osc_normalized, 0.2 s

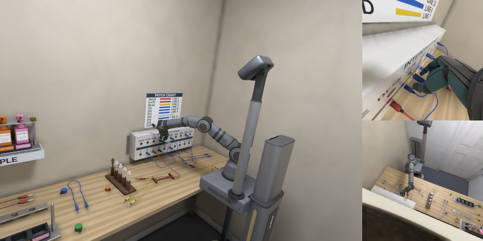R 638 124 190, 40 4 -91, 9 -100 0, 15, tips 13 20 104, 13 59 105, 5 36 60. Base. Camera -510 1081 777, 69 -68 -26, -68 -73 11

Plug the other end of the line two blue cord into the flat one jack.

[-0.051, -0.002, -0.005, 0.013, -0.185, -0.051, 0.62, 0.000, 0.000, 0.000, 0.000, 0.000, 0.000, 0.000, 0.000, 0.000, 0.000, 0.000, 0.000]
